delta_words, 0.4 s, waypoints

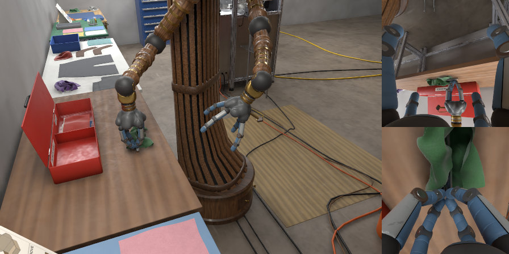R -279 714 1076, 1 100 0, 78 -1 -63, 5, tips 0 -12 179, 13 0 180, 0 12 179, -13 0 180. L 109 656 1085, -57 82 7, 48 40 -78, 195, tips 0 109 179, 110 0 179, 0 -110 179, -110 0 179. Base. Camera 1599, -2 51 86, 100 3 0

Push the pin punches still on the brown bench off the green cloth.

R right 1 down 3 near 7 tipaway 0 close 1t500501500i499500499m500499500r501500499 L right 0t500500500i500500500m500500500r500500500 B500500500
